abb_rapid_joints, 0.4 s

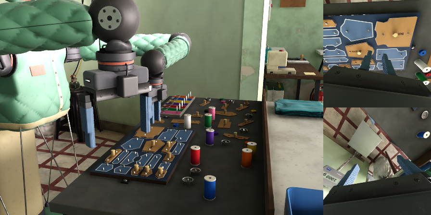R joints 109 60 -102 83 -81 95 -131, 841 -541 1042, 0 0 -100, 45 89 0, 110. L joints 92 31 -93 115 90 -87 77, 656 -5 891, 0 0 -100, 12 99 0, 30. Torso joints 562. Camera 1152 -1035 1250, -40 88 -27, 91 41 -1
T_ROB_R: MoveAbsJ [109.5,60.1,-102.4,83.1,-81.2,95.3,-130.7], vmax, fine, tool0;
T_ROB_R: g_MoveTo 109.6;
T_ROB_L: MoveAbsJ [91.8,31.1,-92.8,114.8,89.9,-87.3,76.8], vmax, fine, tool0;
T_ROB_L: g_MoveTo 30.2;
Set_torso [562.4];

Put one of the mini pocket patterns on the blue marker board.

T_ROB_R: MoveAbsJ [109.4,60.1,-102.4,82.9,-81.2,95.3,-130.9], vmax, fine, tool0;
T_ROB_L: MoveAbsJ [92.0,44.5,-93.1,124.7,89.6,-87.7,73.7], vmax, fine, tool0;
